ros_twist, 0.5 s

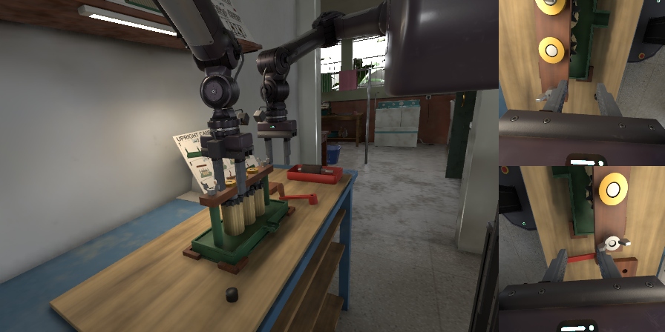R 425 -129 189, 0 0 -100, 100 -2 0, 46. L 432 121 190, 0 0 -100, -100 3 0, 46. Base. Camera 119 543 376, 51 -82 -26, -86 -50 -8

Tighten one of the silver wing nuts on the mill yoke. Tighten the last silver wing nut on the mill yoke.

right_twist: {linear: {x: 0.020, y: 0.068, z: -0.001}, angular: {x: 0.00, y: 0.00, z: 0.00}}
right_gripper: {position: 0.046}
left_twist: {linear: {x: 0.019, y: 0.067, z: 0.000}, angular: {x: 0.00, y: 0.00, z: 0.00}}
left_gripper: {position: 0.046}
cmd_vel: {linear: {x: 0.000, y: 0.000}, angular: {z: 0.000}}
